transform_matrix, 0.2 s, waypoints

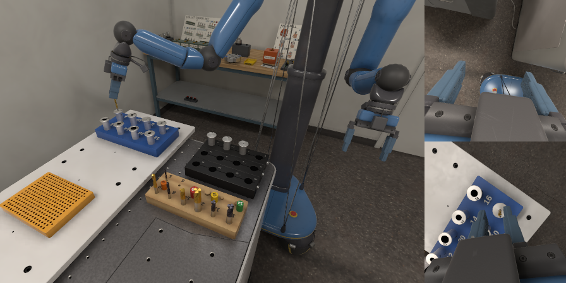R 500 -635 1077, 27 -27 -92, -71 -70 0, 28. L 377 240 1013, 37 0 -93, 1 -100 0, 94. Base. Camera 1068 40 1449, -73 -33 -60, -42 91 1
right matrix: 0.651 -0.710 0.269 0.500 -0.655 -0.704 -0.274 -0.635 0.384 0.002 -0.923 1.077; gripper: 0.028
left matrix: 0.927 0.005 0.375 0.377 0.005 -1.000 0.001 0.240 0.375 0.001 -0.927 1.013; gripper: 0.094
base: 0.000 0.000 0.000

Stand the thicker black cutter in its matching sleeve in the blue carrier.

right matrix: 0.679 -0.679 0.280 0.515 -0.626 -0.734 -0.262 -0.597 0.383 0.002 -0.924 1.088
left matrix: 0.927 0.005 0.374 0.377 0.005 -1.000 0.001 0.240 0.374 0.002 -0.927 1.013
